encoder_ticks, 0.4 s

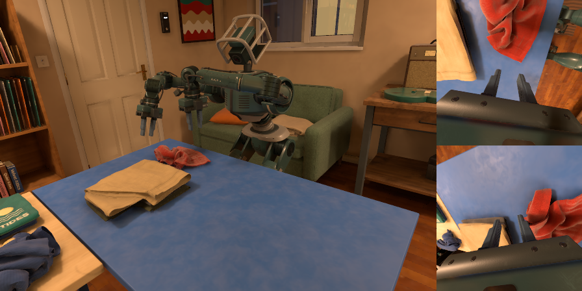R joints 105 23 -96 76 -91 79 -45, 601 -95 919, 34 5 -94, -93 -14 -34, 36. L joints 110 28 -91 85 106 -100 -35, 487 114 964, 1 1 -100, -100 7 -1, 36. Torso joints 245. Base. Camera 1145 987 1311, -62 -69 -37, -73 68 -6
3244,2307,953,2911,1016,2947,1537,36,3299,2363,1013,3019,3259,914,1648,36,245,0,0,2048

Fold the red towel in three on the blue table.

3252,2358,966,3035,1093,3034,1573,36,3258,2387,990,3100,3231,973,1622,36,244,0,0,2048
